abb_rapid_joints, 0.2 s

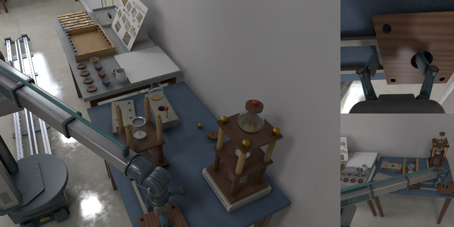R joints 62 84 253 254 0 -84 -59, 500 -849 23, 0 0 -100, -6 -100 0, 80. Torso joints 587. Camera 297 -1339 1011, 34 66 -67, 89 -46 -1
MoveAbsJ [62.0,83.7,253.1,254.1,-0.1,-83.8,-58.8], vmax, fine, tool0;
g_MoveTo 80.1;
Set_torso [587.2];

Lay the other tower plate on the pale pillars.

g_MoveTo 53.1;
